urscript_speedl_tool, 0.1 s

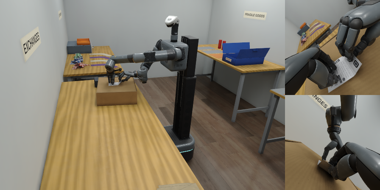R -191 704 1879, -70 70 -13, -69 -71 -11, 0, tips 17 42 122, 24 53 123, 6 53 123, -13 46 119. L -263 716 1866, 1 100 0, 15 0 -99, 15, tips 17 -31 123, 25 -62 125, 6 -62 124, -14 -63 121. Base. Camera 860, 1 41 91, 100 -1 0

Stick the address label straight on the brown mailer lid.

speedl(in_tool([0.000, 0.000, 0.000, 0.00, 0.00, 0.00]), a=5) # right
rq_move(255) # right
set_thumb([0.000, 0.000, 0.000]) # right
set_index([0.000, 0.000, 0.000]) # right
set_middle([0.000, 0.000, 0.000]) # right
set_ring([0.000, 0.000, 0.000]) # right
speedl(in_tool([-0.002, 0.000, 0.014, 0.00, 0.00, 0.00]), a=5) # left
rq_move(217) # left
set_thumb([0.000, 0.000, 0.000]) # left
set_index([0.000, 0.000, 0.000]) # left
set_middle([0.000, 0.000, 0.000]) # left
set_ring([0.000, 0.000, 0.000]) # left
set_base([0.000, 0.000, 0.00])
